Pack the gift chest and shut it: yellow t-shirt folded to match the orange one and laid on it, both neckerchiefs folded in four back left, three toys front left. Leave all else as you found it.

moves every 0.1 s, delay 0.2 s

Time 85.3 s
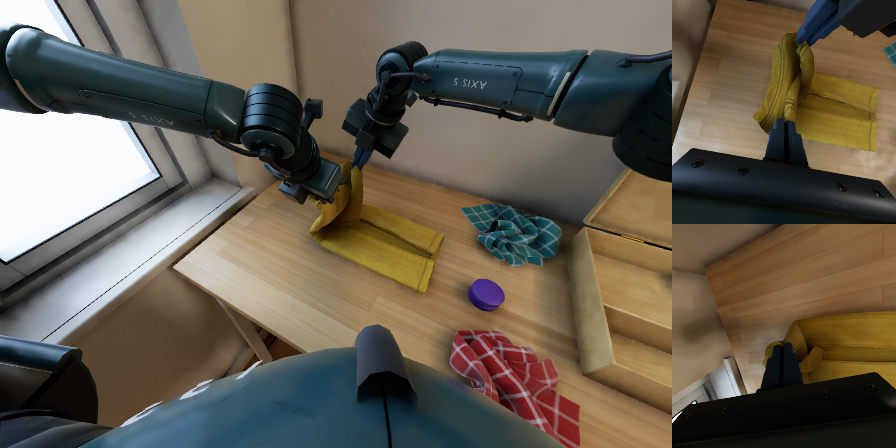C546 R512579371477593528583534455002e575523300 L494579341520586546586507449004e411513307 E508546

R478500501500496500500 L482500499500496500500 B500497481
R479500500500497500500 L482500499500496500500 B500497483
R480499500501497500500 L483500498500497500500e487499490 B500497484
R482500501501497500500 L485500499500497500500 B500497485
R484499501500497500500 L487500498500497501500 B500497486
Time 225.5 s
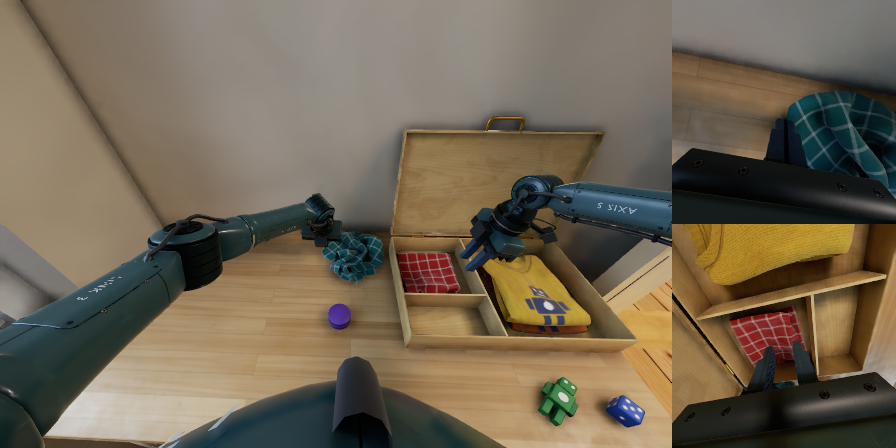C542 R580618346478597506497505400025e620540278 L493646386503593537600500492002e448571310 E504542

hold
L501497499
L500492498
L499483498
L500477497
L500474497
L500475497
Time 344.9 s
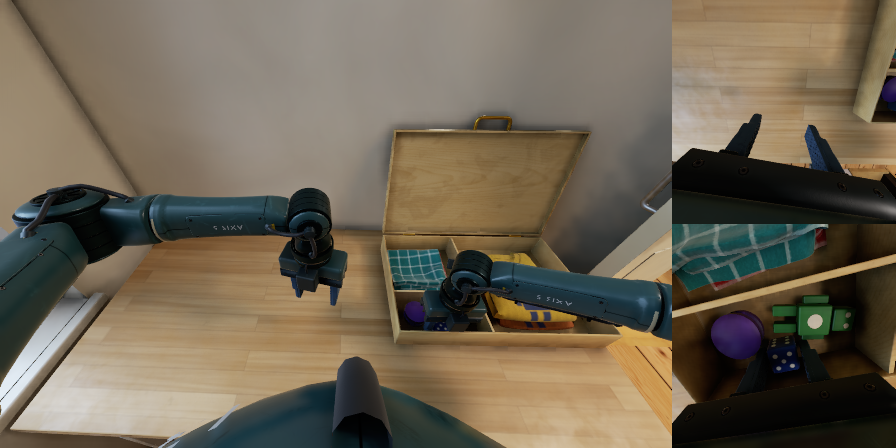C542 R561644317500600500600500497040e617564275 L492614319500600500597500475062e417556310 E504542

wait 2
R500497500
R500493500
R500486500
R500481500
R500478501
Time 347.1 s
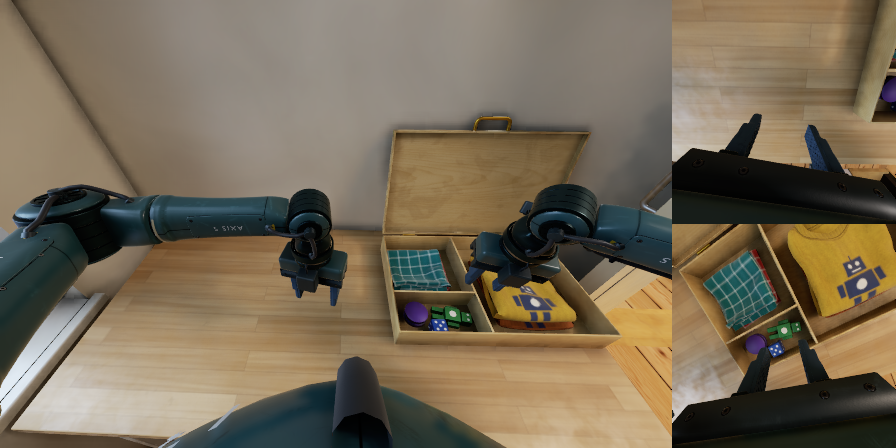C542 R574605323501597522595506470040e629549261 L492615319500600500597500475062e417556310 E504542

hold
hold
R501497502503504502500
R502492504507509504500
R505486508509511506500
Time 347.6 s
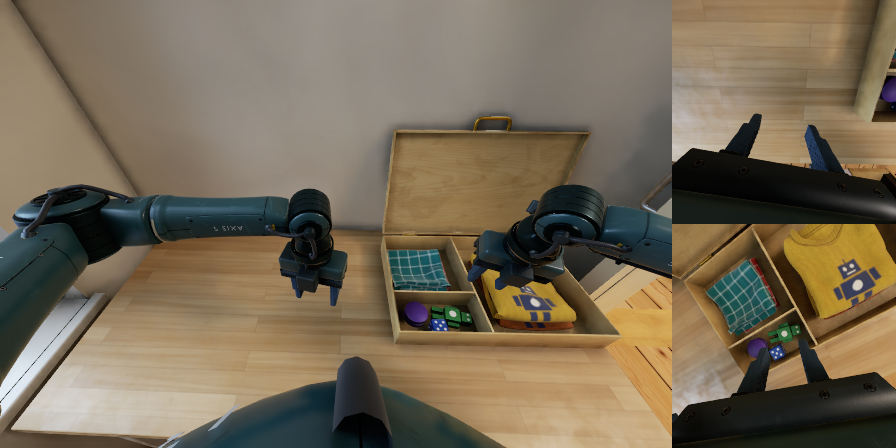C542 R575605323502597525594507467040e630548260 L492615319500600500597500475062e417556309 E504542

R508481511509511506497
R510475515509511506500
R510470518509511505500
R512467520508512505500
R513466522508512505500
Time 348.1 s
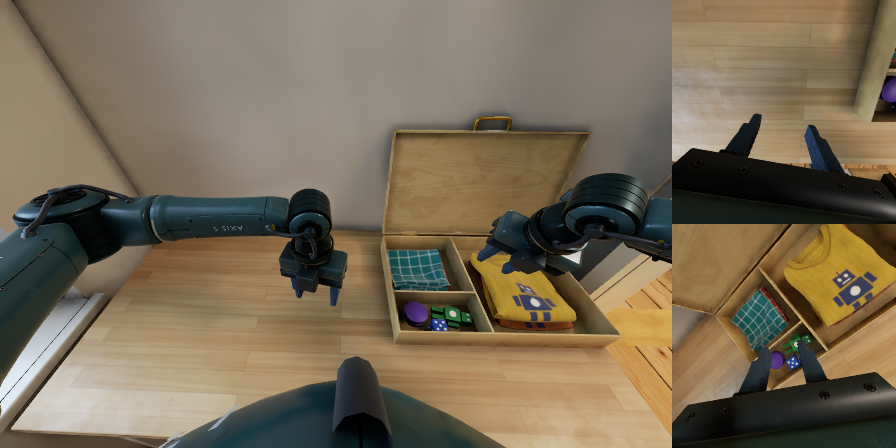C542 R578595329498592540585523452037e632547254 L492615319500600500597500475062e417556309 E504542

R513465523509511506500
R513464524509511506500e501490501
R512466523509511505500
R511467523509511505500
R510472522509511505500
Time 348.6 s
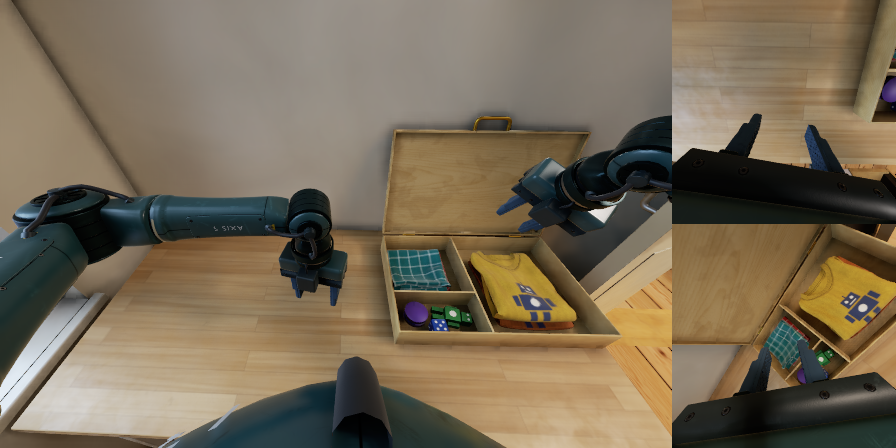C542 R585576340499584554570539440037e633543253 L492615319500600500597500475062e417556310 E504542

R509475522509511506497
R507479521509509507497
R506481521509508508500
R506482522508507509500
R506482524508507510500
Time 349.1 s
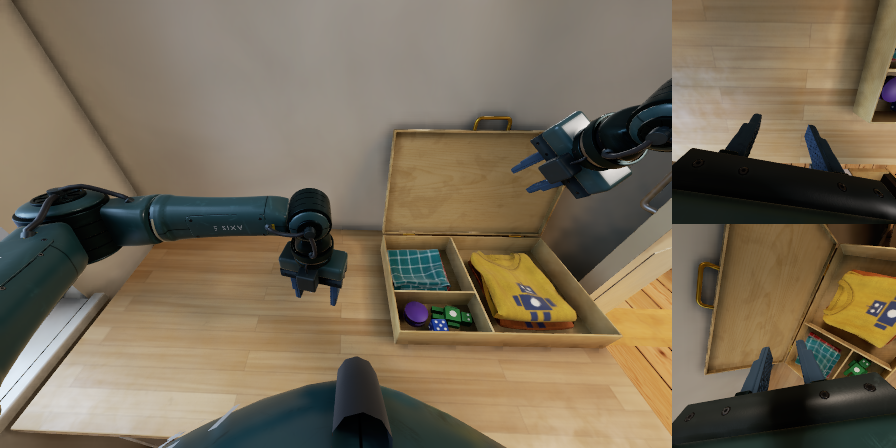C542 R590562352502574567553556436034e632541256 L492614319500600500597500475062e417556309 E504542

R505482525509507509500
R505482525509507509500
R505483525509507510500
R505485524508508510500
R504486522508508509500
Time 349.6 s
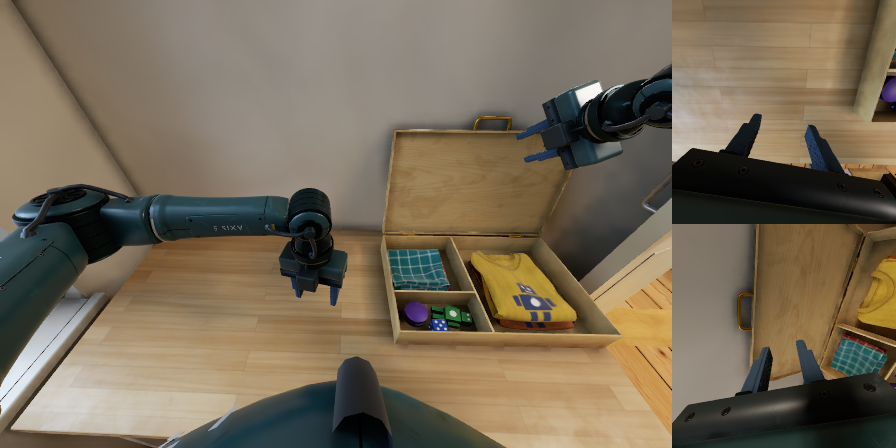C542 R593553365499563577533573441034e630541260 L492614319500600500597500475062e417556310 E504542

R504487520509507509500
R503489517509507509500
R503491514509507509497
R501494511509507509500e500502500
R501497507508507509500
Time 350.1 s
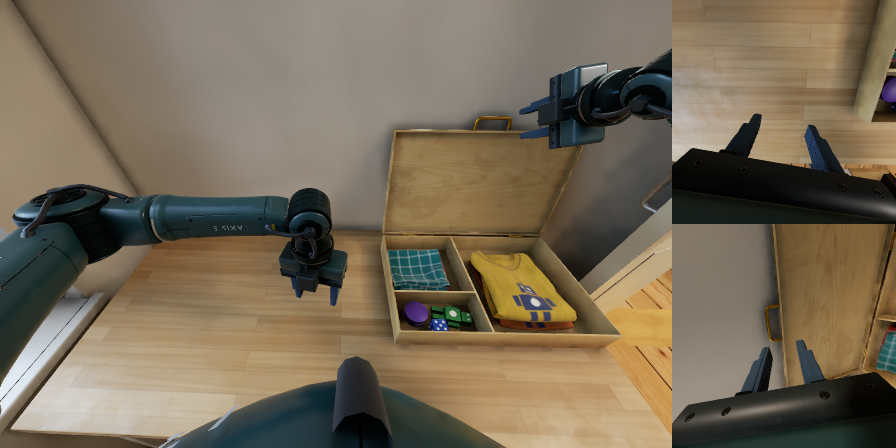C542 R595546375500550586512586450034e628542265 L492614319500600500597500475062e417556310 E504542

R501498503505504506500
hold
hold
hold
hold
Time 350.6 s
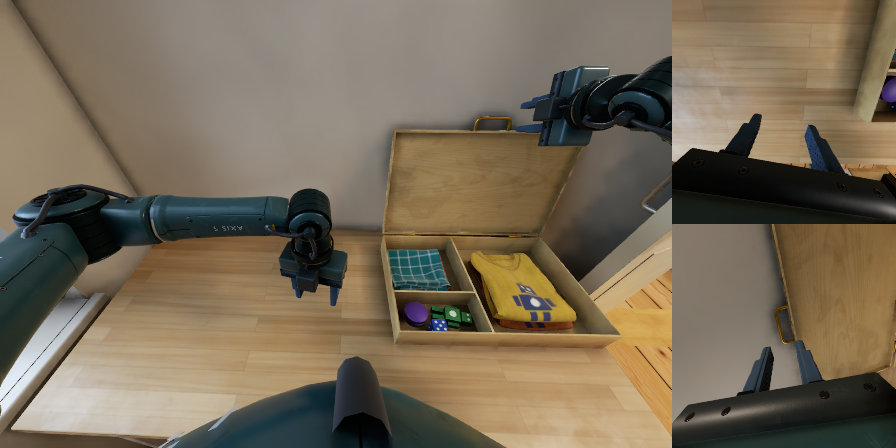C542 R596544378502542591499591458031e628544264 L492615319500600500597500475062e417556309 E504542

hold
R500501502502500500500
R500502504504500500497
R500504508505500500500
R500505512505500500500
R500507516505500500500
R500508518505500500500
R499509520505500500500
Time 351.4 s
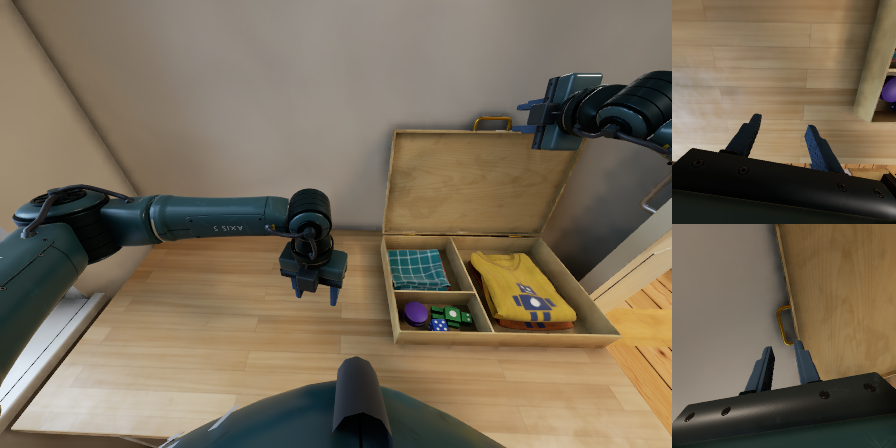C542 R595546381502536593499593464028e627546265 L492615319500600500597500475062e417556310 E504542

R500509520505501500497
R500508519505500500500
R500508518505500500500e493506510
R500507517506500499500
R499506515506500499500
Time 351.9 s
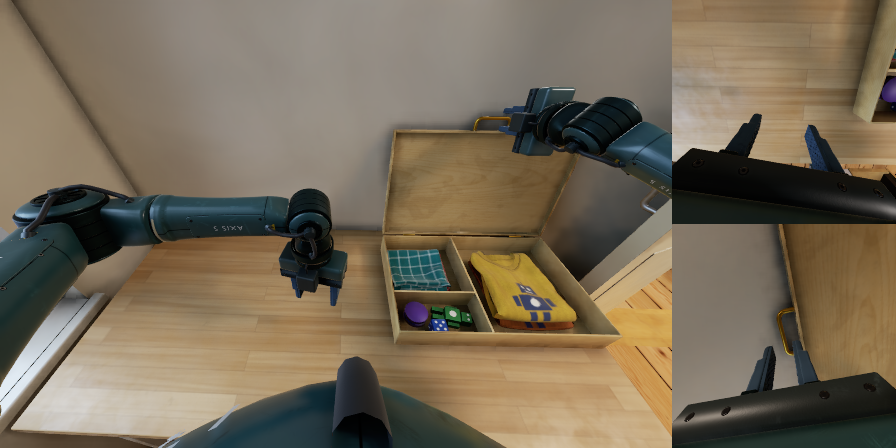C542 R595550391502528596499596472025e624550271 L492615319500600500597500475062e417556309 E504542

R500504510505500500500
R500502506505500500497
R501501503
hold
R500500500
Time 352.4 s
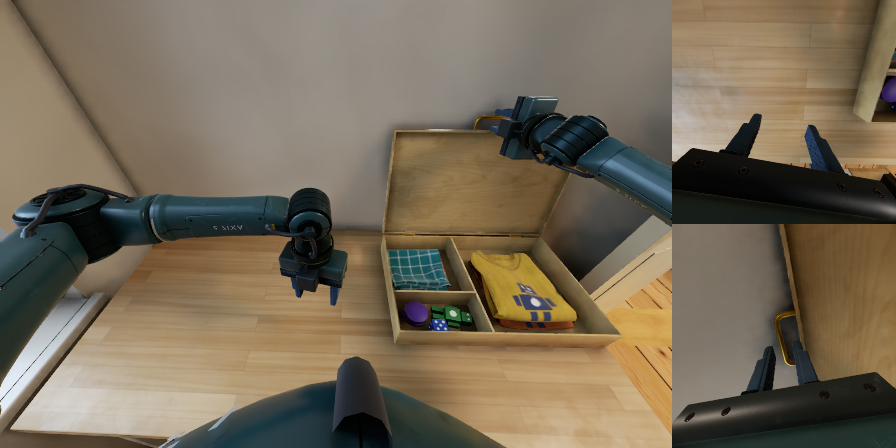C542 R596553398502518598500598482025e621554274 L492614319500600500597500475062e417556310 E504542

hold
hold
hold
R500500502
R500500504
R500500507
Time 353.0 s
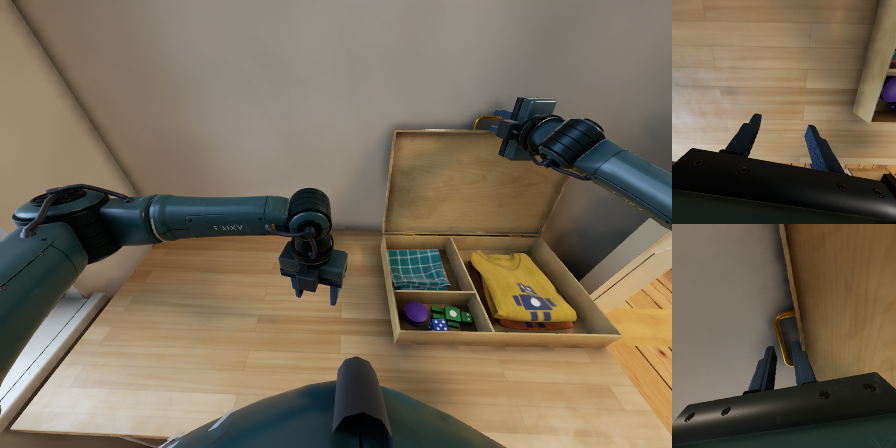C542 R596553398502517598500598483022e621555275 L492614319500600500597500475062e417556310 E504542

R500501509
R500500509
R500500509
R500500508
R501501507
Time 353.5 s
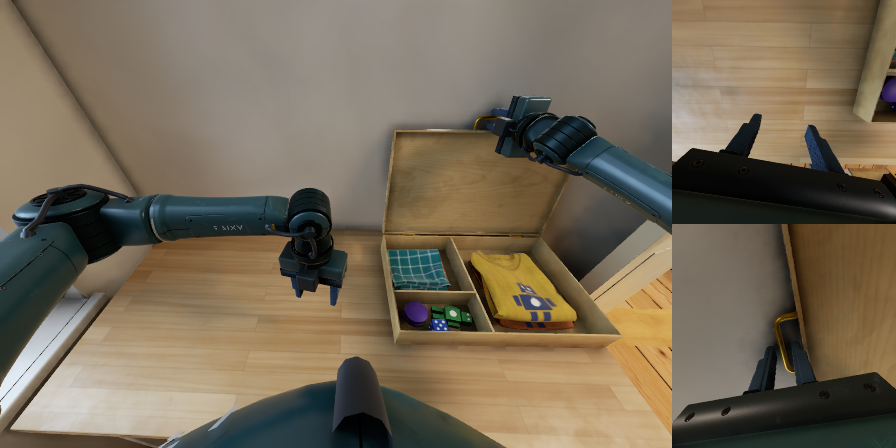C542 R596553402502517598500598483022e618555277 L492614319500600500597500475062e417556309 E504542

hold
hold
R501500504500500500495
R501500501
R500501501499500500495
R500502501499500500495
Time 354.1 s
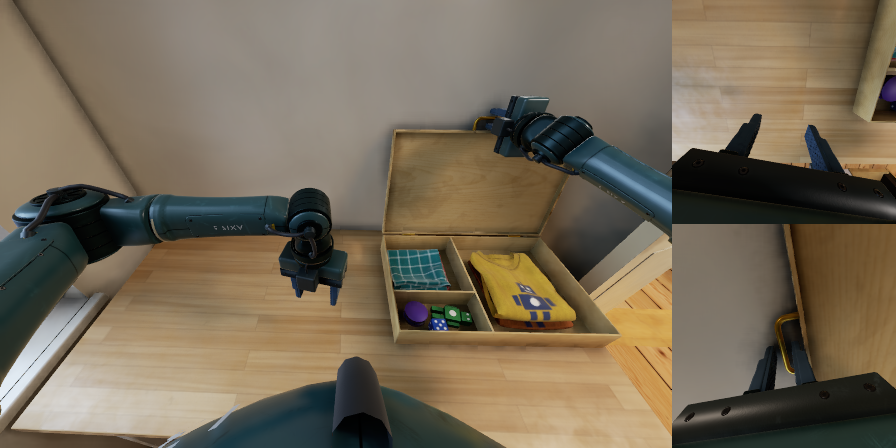C542 R596553403502516599500599484019e618555279 L492614320500600500597500475062e417556310 E504542

R500501501499500500495
R500501501499500500497
R500499500500500500497
hold
hold
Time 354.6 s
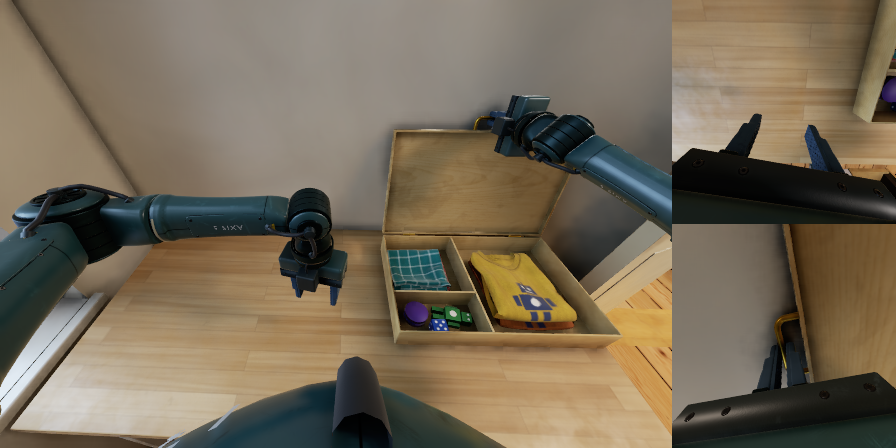C542 R596553403502518598500598482008e618555278 L492614319500600500597500475062e417556310 E504542

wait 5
R500498500
hold
hold
R500498497500500499500e503494498
R500497493499500499500e505494495
R500496488498500499500e507496492
R500496485498500499500e508496491
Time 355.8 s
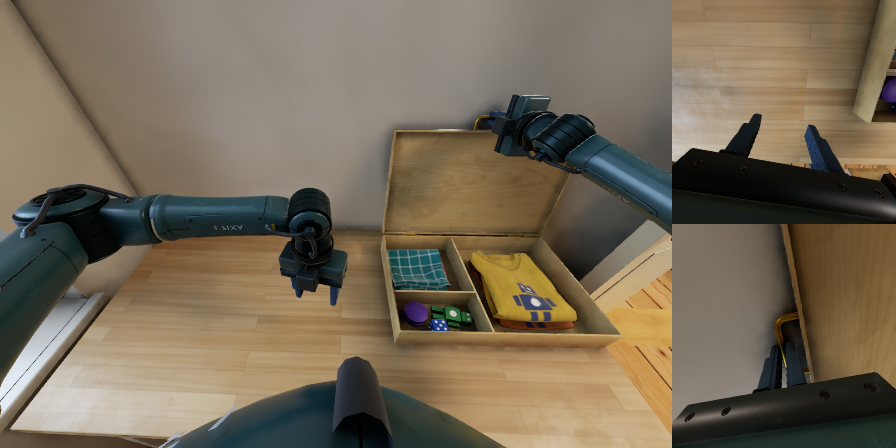C542 R596553402502518598499598482007e618554278 L492614319500600500597500475062e417556309 E504542

R500496481497500499500
R500495477496500499500
R500496475494500499500
R500497475492500499500
R500499474491500499500
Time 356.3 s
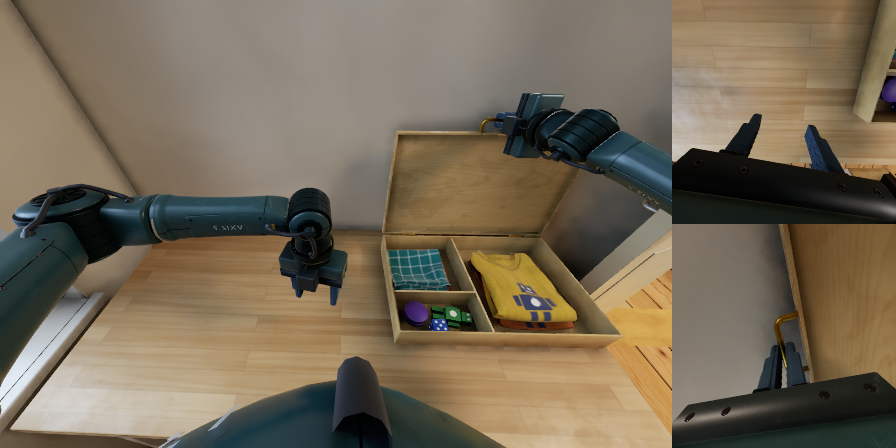C542 R595551394502523597499597477008e623551272 L492614319500600500597500475062e417556309 E504542

R500500474490500499500
R500502473490500499500
R500504473490500499500e508490486
R500506473490500499500e507490487
R500507474490500499500
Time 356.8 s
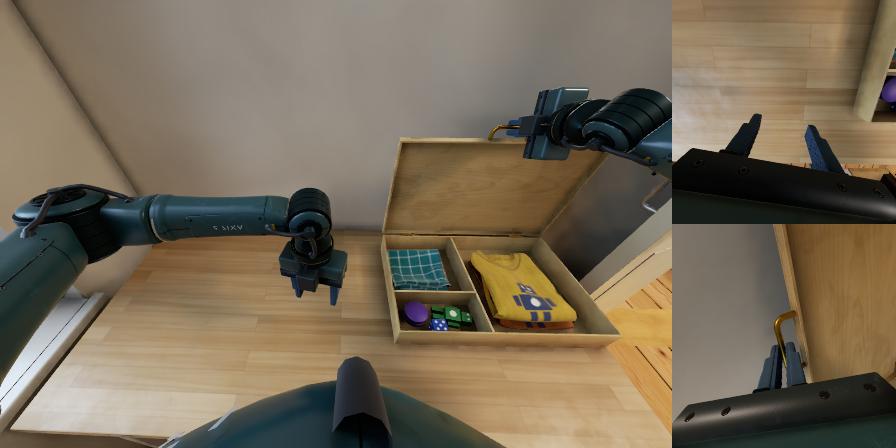C542 R595551380502539592498592461008e628547265 L492614319500600500597500475062e417556310 E504542

R500509475490500499500
R500510475490500499500
R500512475490500499500
R500513475490500499500
R501514477490500499500
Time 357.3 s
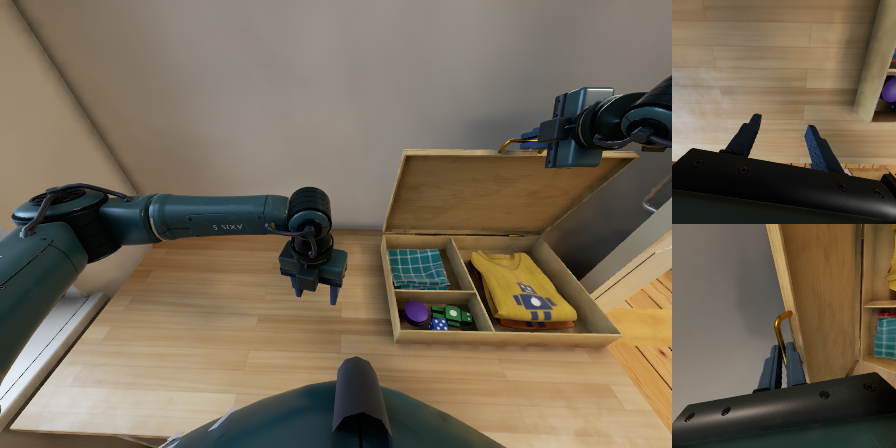C542 R595553366501554584498584446008e631543258 L492614320500600500597500475062e418556310 E504542

R501514479491500499500
R501513483492500499500
R501512488494500500500
R501509494496500500500
hold
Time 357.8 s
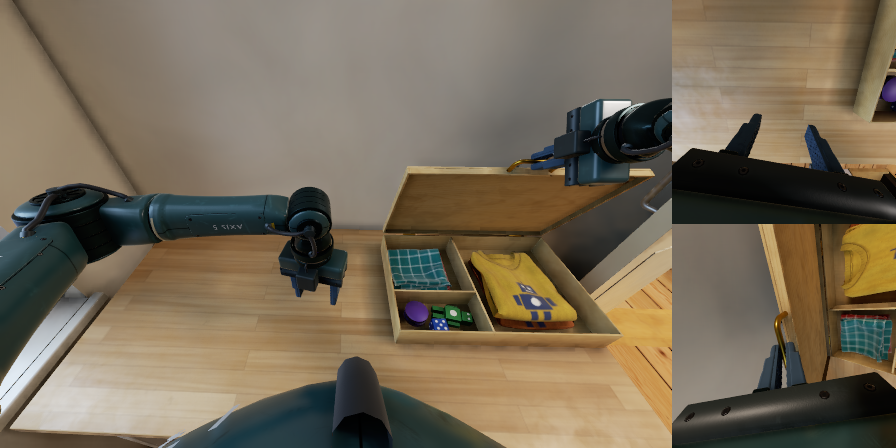C542 R594557354501565576498576435008e633542252 L492614320500600500597500475062e418556310 E504542

hold
hold
R501506502
R501506500498500499500
R501508497
R501509494497500499500
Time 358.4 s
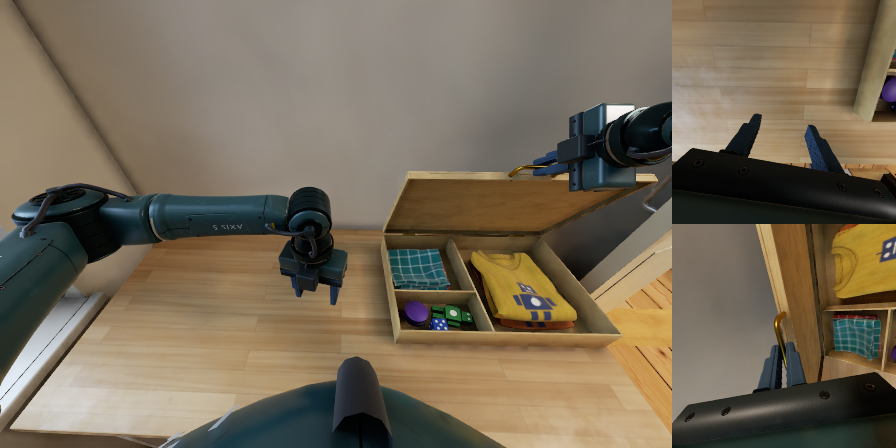C542 R594558351501567574498574433007e633542251 L492614320500600500597500475062e418556310 E504542

R501512489496500500500
R501514486495500500500
R501516483495500500500
R501517482494500499500
R501519481494500499500
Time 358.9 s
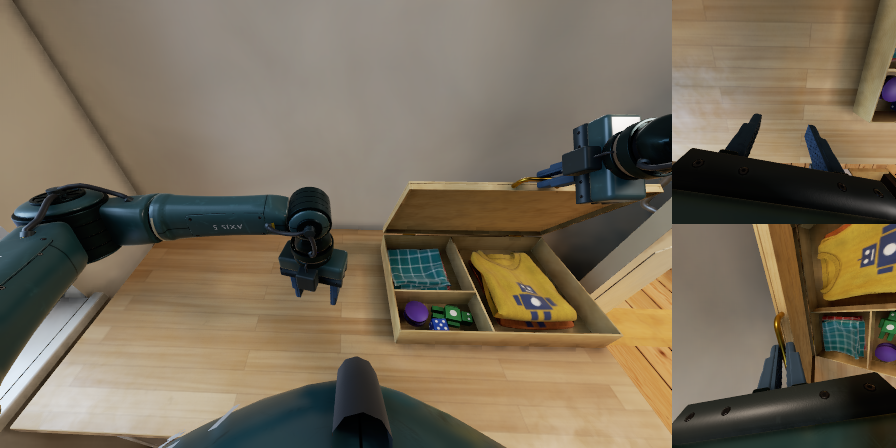C542 R594561345501571570498570429008e634542247 L492614320500600500597500475062e418556310 E504542

R501520480494500500500
R501521480494500500500
R501521481494500500500
R501522481495500500500
R501522482496500500500
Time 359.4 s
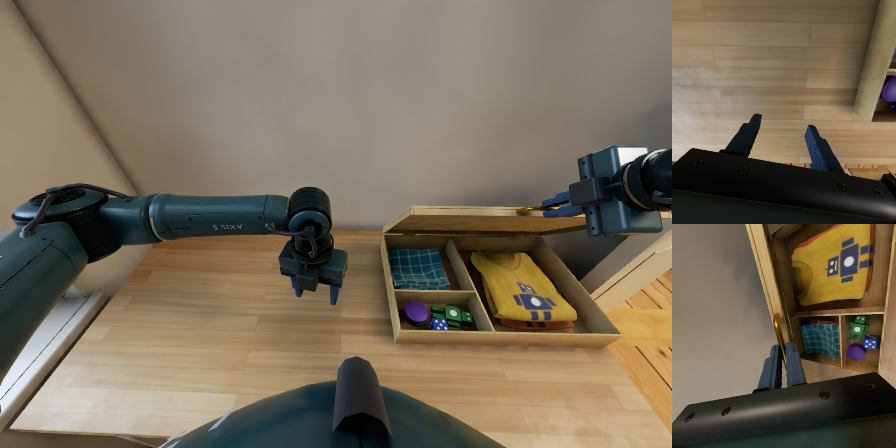C542 R594569334501577563498563423008e636542240 L492614320500600500597500475062e418556310 E504542

R501521484497501500500
R501520486497501500500
R501518488497500500500
R501516490497500500500
R501513493
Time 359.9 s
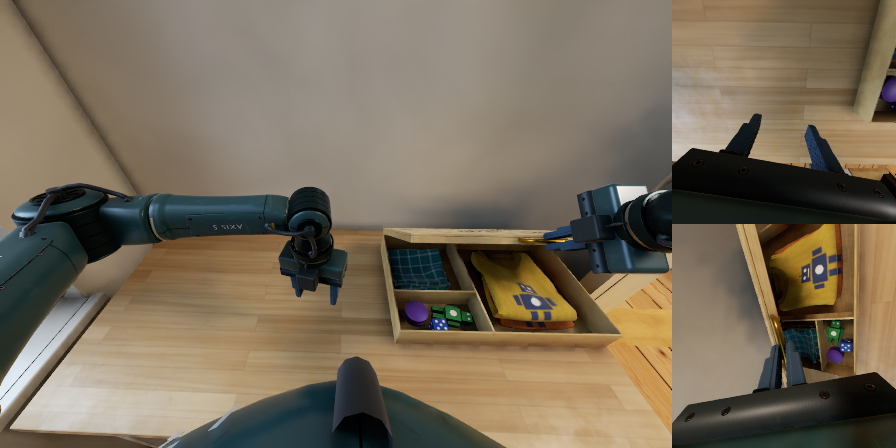C542 R594579324501581558498558419008e636541231 L492614320500600500597500475062e418556310 E504542

R501510495
R501506498
hold
hold
R501504500499500500500
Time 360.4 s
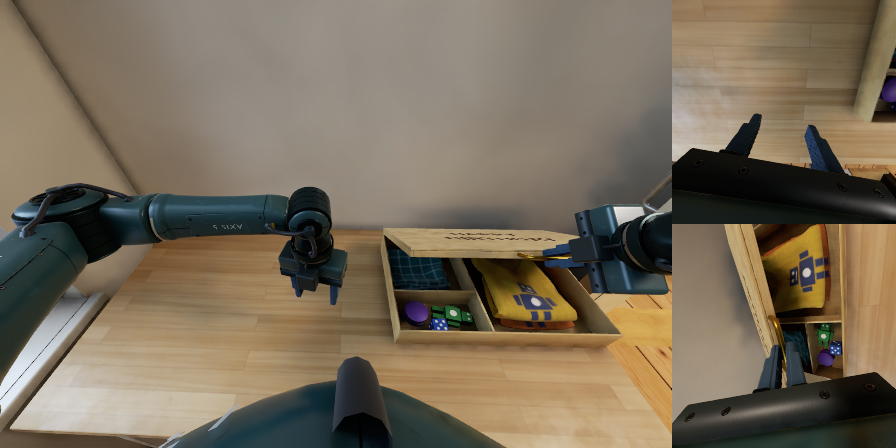C542 R593584320501583556498556417007e636541227 L492614319500600500597500475062e418556310 E504542

R501507498498500500500
R501511495498501500500
R501514493498501500500
R501516491498500500500
R501517491498500500500
R501520489497500500500
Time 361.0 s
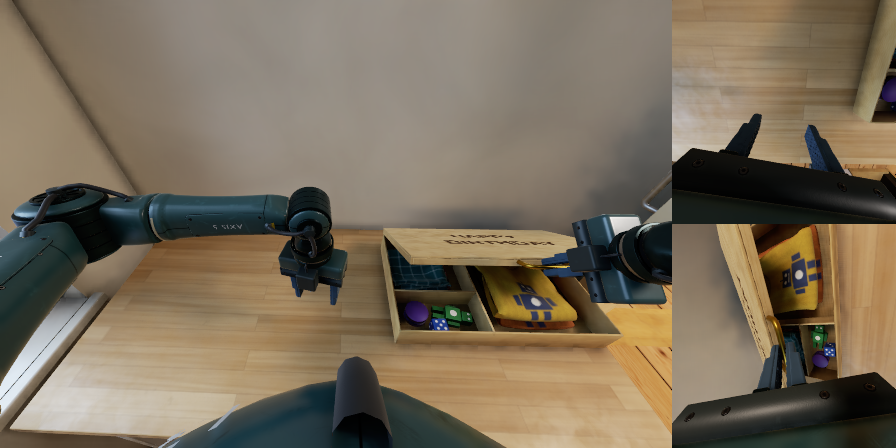C542 R593588317501584554498554416008e636540226 L492614319500600500597500475062e418556310 E504542

R501522489497501500500
R501524488497501500500
R501524489497500500500
R501525490497500501500
R501525491497501501500
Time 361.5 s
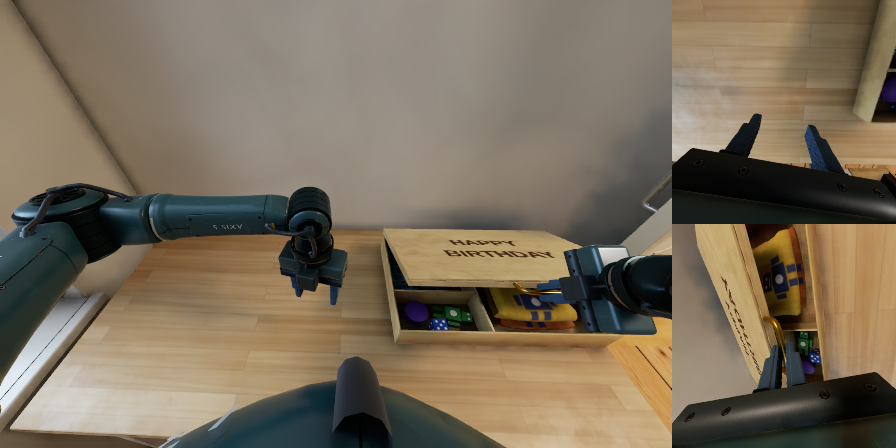C542 R593598311502587550498550413008e636540223 L492614319500600500597500475062e417556310 E504542

R501525492497501500500
R501525493
R501524494498500500500
R501523495
R501522496498501500500
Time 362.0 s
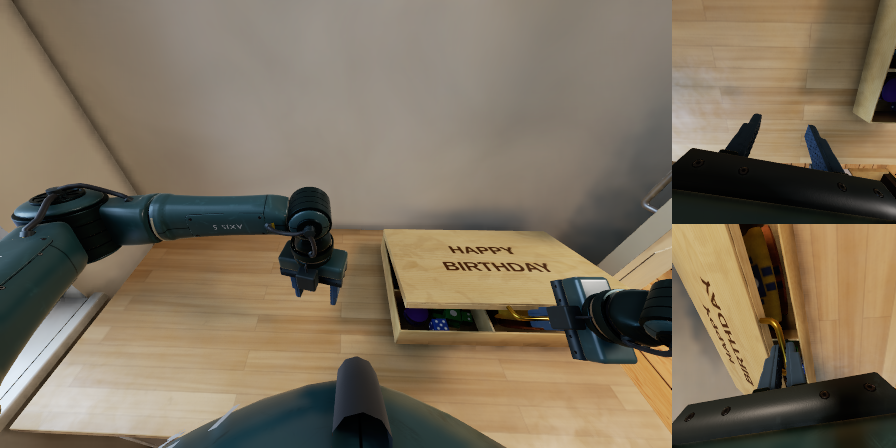C542 R593612306501589546498546411008e636540224 L492614319500600500597500475062e417556310 E504542

R501521497498501500500
R501518498
R501517498498501501500
R501515499
R501513499
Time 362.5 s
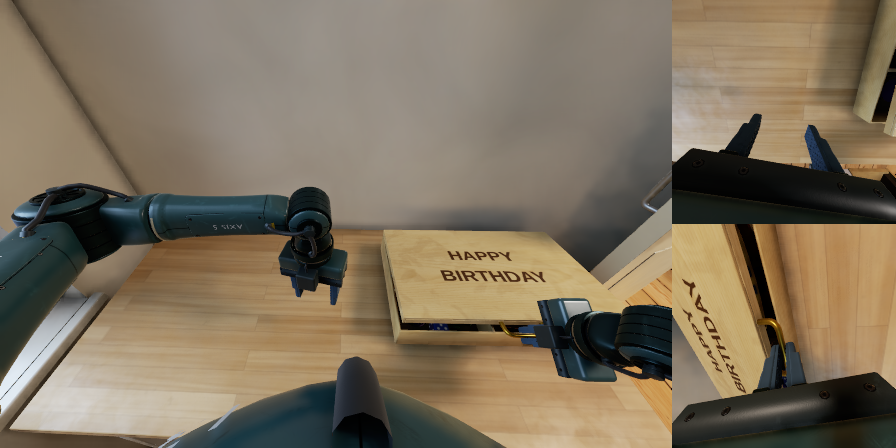C542 R593623304501590543499543410008e636543227 L492614319500600500597500475062e417556310 E504542

R501510500499501500500
R501509500
R501508500
R501507500
R501505500
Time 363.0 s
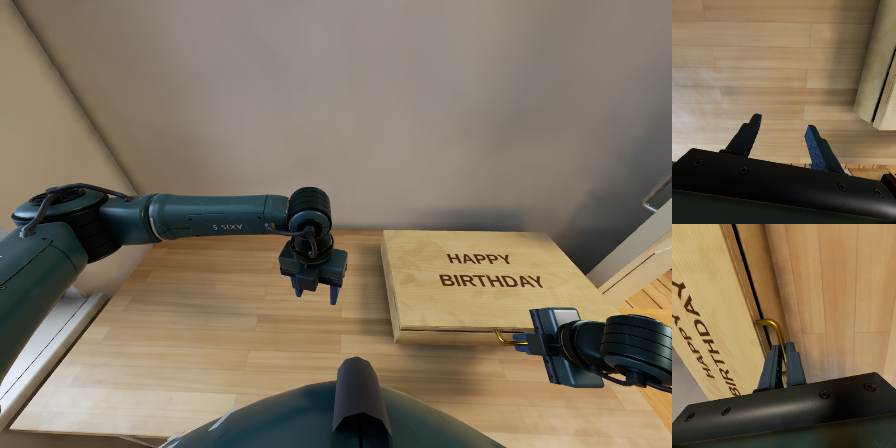C542 R593629303501591541498541409007e636545230 L492614319500600500597500475062e417556310 E504542

R501504501
hold
hold
hold
R501501501499501500516
R501499500
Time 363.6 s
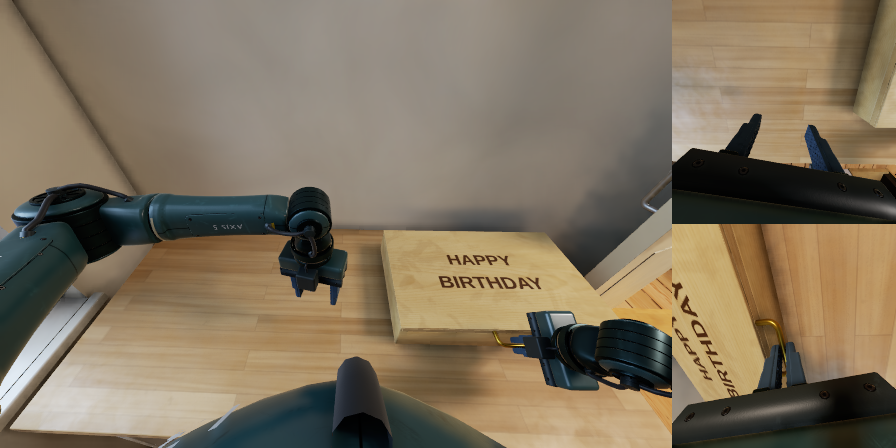C542 R593631303501591541498541409007e636546230 L492614319500600500597500475062e418556310 E504542

R499497500500500501500
R499496499500500501503
R499496499
R500495498
R500493496
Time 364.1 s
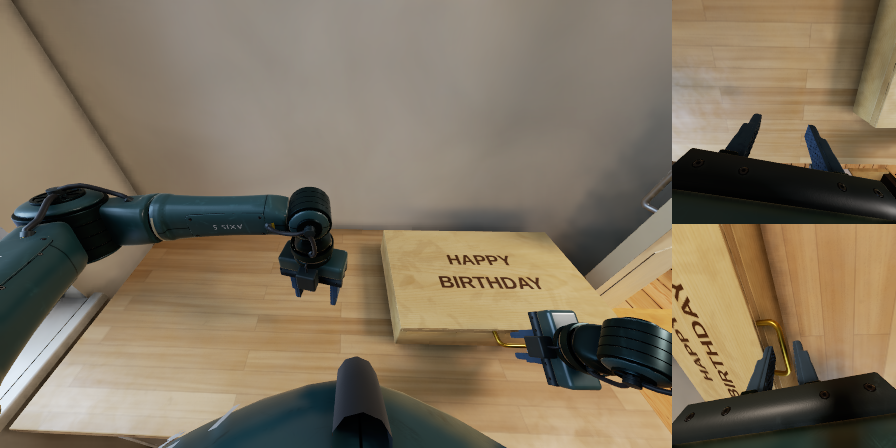C542 R593630303501591541498541409026e636546230 L492614319500600500597500475062e417556310 E504542

R500490495500500500504
R500487495
R500487495500500500506
R502486496
R504484498499500500506
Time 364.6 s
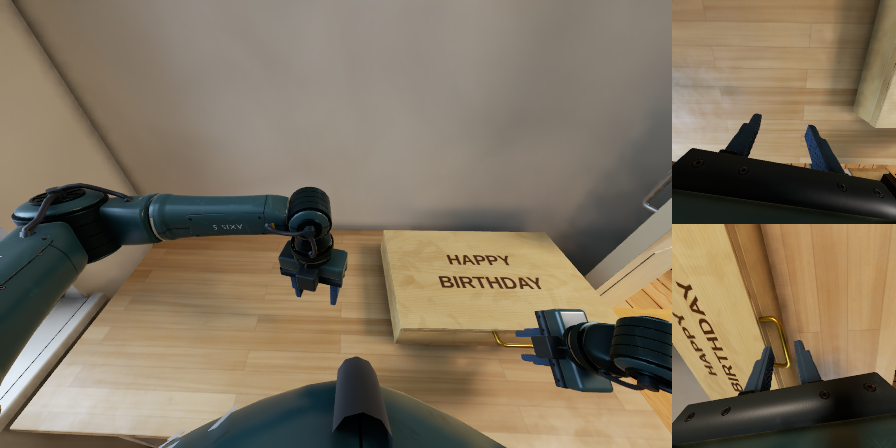C542 R593626301501591541498541409030e636543227 L492614319500600500597500475062e417556310 E504542

R507481499
R510479499499500500506
R513477498498500500500
R515476498498500500505e498493481
R517475498
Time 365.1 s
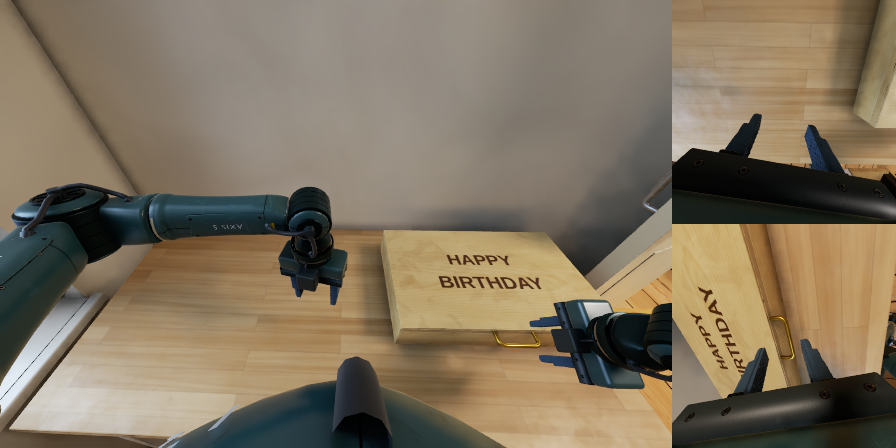C542 R596617299501592539497539408048e636538221 L492614319500600500597500475062e417556310 E504542

R517475499499500500506
R517477498
R516479499499500500506
R514481499498500500500
R512484499498500500505
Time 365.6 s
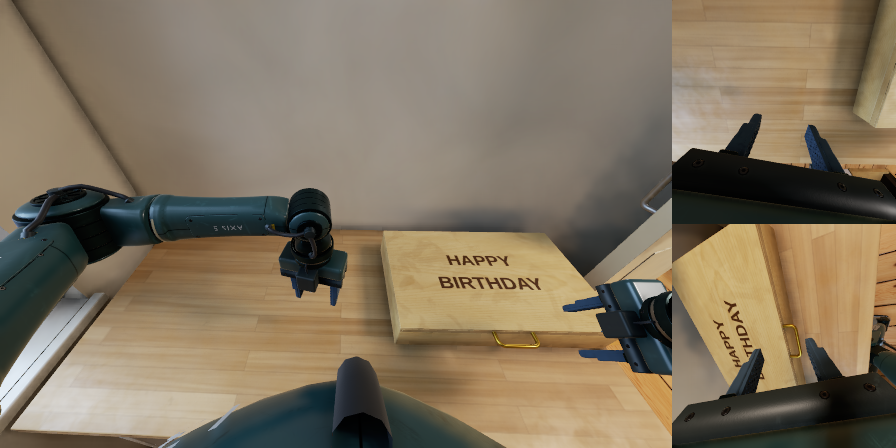C542 R605604298501593537497537407059e634535211 L492615319500600500597500475062e417556309 E504542

R509489499
R506493499499500500500
hold
hold
hold
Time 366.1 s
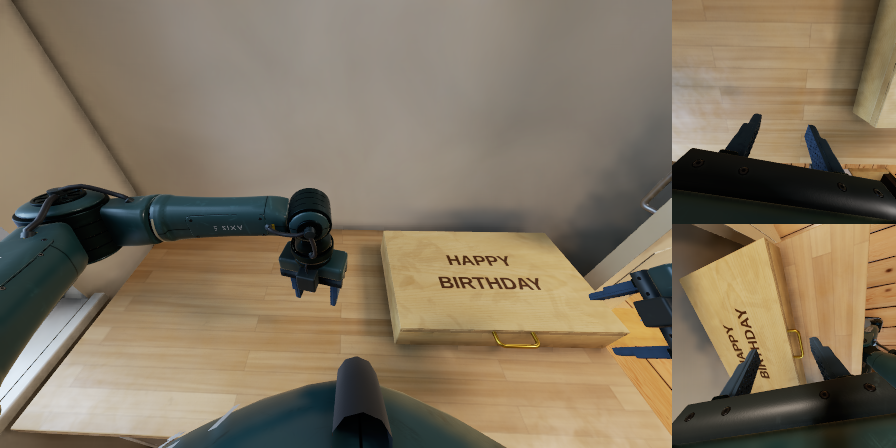C542 R610597298501594535498535406070e633534208 L492614319500600500597500475062e417556310 E504542

hold
hold
R500501501
hold
R500501500
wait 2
